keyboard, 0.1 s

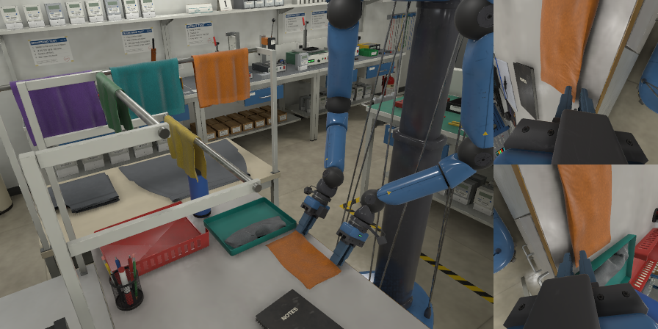R 162 809 1064, -53 79 -31, -68 -61 -40, 17. L 254 811 901, -53 79 -32, 67 62 40, 17. Base. Camera 834, -2 45 89, 100 5 0

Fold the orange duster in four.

R> d3 w2 L> d2 w2
